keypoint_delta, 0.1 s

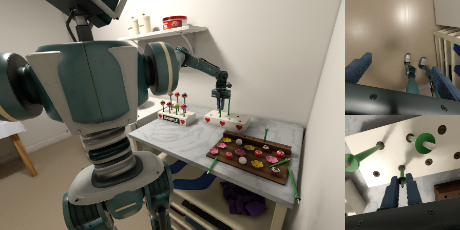R 290 381 996, 0 100 -1, 76 -1 -65, 14. L -699 239 779, 0 100 0, 92 0 38, 110. Base. Camera 508, -3 38 92, 100 8 0

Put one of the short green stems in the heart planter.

R500506500505500496495500504 L500500500 B500500500
